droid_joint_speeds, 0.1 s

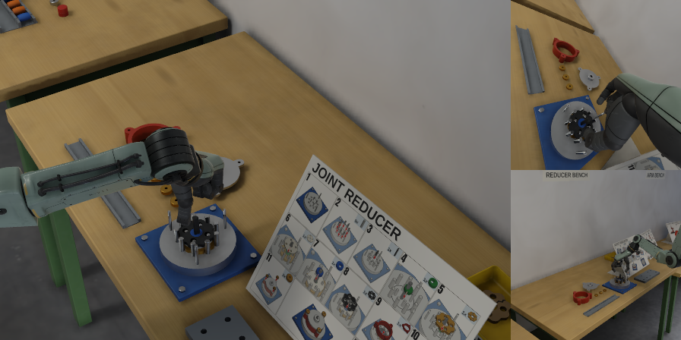R joints -10 10 91 31 -81 -58, 551 198 944, 0 -1 -100, 36 93 -1, 41, tips 19 15 142, 19 97 143, 8 53 84, -13 48 76. Torso joints 825. Base. Camera 616 -888 1975, 4 75 -66, 100 -5 0

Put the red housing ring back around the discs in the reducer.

[0.00, -0.01, 0.01, 0.00, 0.00, 0.00, 0.64, 0.000, 0.000, 0.000, 0.000, 0.000, 0.000, 0.000, 0.000, 0.000, 0.000, 0.000, 0.000, 0.000, 0.000, 0.000, 0.00]
